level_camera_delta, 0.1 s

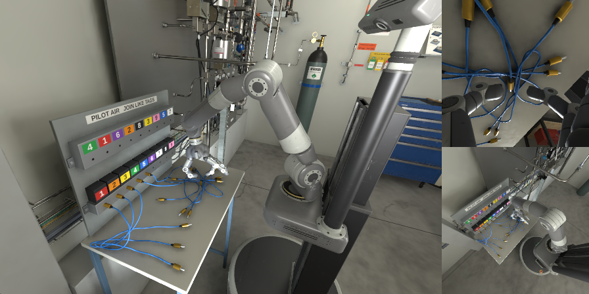R -61 579 822, 19 97 -13, 98 -18 7, 38, tips 0 -32 158, 30 124 157, 0 29 160, -30 125 156. Camera 1353, 3 45 89, 100 -6 0

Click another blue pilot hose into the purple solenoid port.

R500501501500500500501t500500500i500500500m500500500r500500500
